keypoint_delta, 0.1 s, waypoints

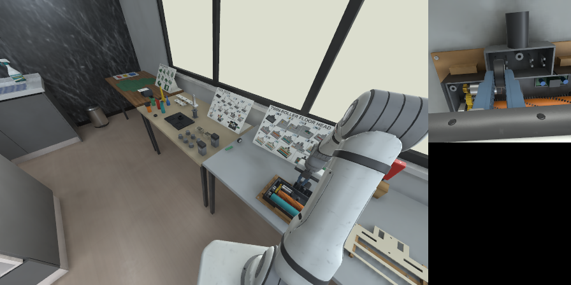R 455 645 423, 0 100 0, 69 0 -73, 13. Base. Camera 735, 0 66 75, 100 0 0

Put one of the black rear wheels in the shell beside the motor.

R501517498502500496496500503 B499500500
